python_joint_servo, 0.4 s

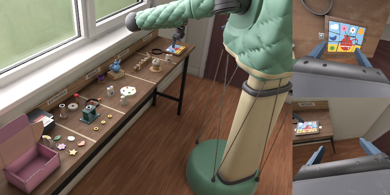R joints -3 31 -2 131 -143 66 -18, 658 -284 234, 74 34 -59, 56 -79 25, 110. L joints 61 41 -89 108 -133 72 109, 723 111 87, 30 -5 -95, 54 -81 22, 90. Torso joints 828. Base. Camera -1008 1115 927, 75 -33 -57, -38 -93 4
right.servo_j([-0.053, 0.538, -0.033, 2.284, -2.504, 1.153, -0.316])
right.gripper.move(0.110)
left.servo_j([1.071, 0.714, -1.552, 1.890, -2.318, 1.251, 1.896])
left.gripper.move(0.090)
torso.move(0.828)
base.move(0.000, 0.000, 0.000)

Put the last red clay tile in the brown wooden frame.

right.servo_j([-0.050, 0.538, -0.034, 2.282, -2.504, 1.155, -0.315])
left.servo_j([1.021, 0.797, -1.554, 2.061, -2.664, 1.193, 2.061])
